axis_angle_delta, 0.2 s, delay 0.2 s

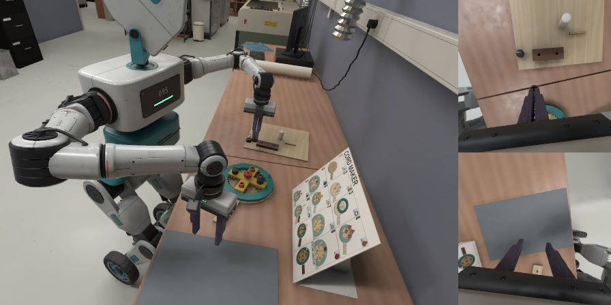R 484 -262 141, 0 0 -100, -100 1 0, 60. L 397 309 121, 0 0 -100, 97 24 0, 3. Base. Camera 690 -639 730, -32 74 -59, 89 45 8

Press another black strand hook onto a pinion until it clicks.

right position: 0.0 0.0 0.0; rotation: 0.36 0.36 0.86 0.2
left position: 3.8 -9.5 0.2; rotation: -0.05 -0.06 1.00 6.6; gripper: 0.0
base: 0.0 0.0 0.0
